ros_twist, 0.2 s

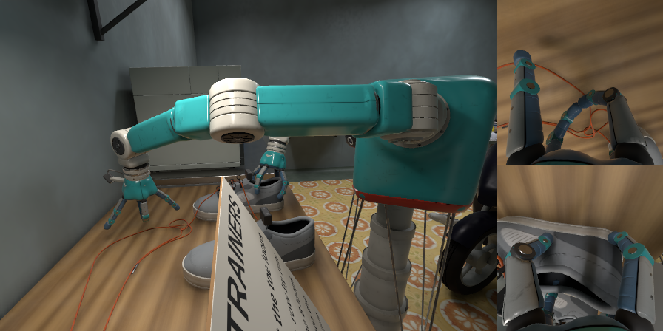R 370 172 53, 9 39 -92, -99 16 -3, 92, tips 0 -57 123, 59 0 123, 0 48 123, -54 0 123. L 616 433 41, 12 -6 -99, 84 -53 13, 0, tips 0 6 111, 86 0 117, 0 -6 110, -88 0 115. Base. Camera 100 817 364, 43 -85 -30, -89 -45 -3

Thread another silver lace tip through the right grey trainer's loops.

right_twist: {linear: {x: 0.000, y: 0.000, z: 0.000}, angular: {x: 0.00, y: 0.00, z: 0.00}}
right_gripper: {position: 0.077}
right_thumb: {thumb_x: 0.000, thumb_y: 0.000, thumb_z: 0.000}
right_index: {index_x: 0.000, index_y: 0.000, index_z: 0.000}
right_middle: {middle_x: 0.000, middle_y: 0.000, middle_z: 0.000}
right_ring: {ring_x: 0.000, ring_y: 0.000, ring_z: 0.000}
left_twist: {linear: {x: -0.020, y: -0.022, z: -0.052}, angular: {x: 0.17, y: 0.25, z: -0.17}}
left_gripper: {position: 0.016}
left_thumb: {thumb_x: 0.000, thumb_y: 0.026, thumb_z: 0.000}
left_index: {index_x: 0.032, index_y: 0.000, index_z: -0.030}
left_middle: {middle_x: 0.000, middle_y: -0.025, middle_z: 0.004}
left_ring: {ring_x: -0.021, ring_y: 0.000, ring_z: -0.020}
cmd_vel: {linear: {x: 0.000, y: 0.000}, angular: {z: 0.00}}
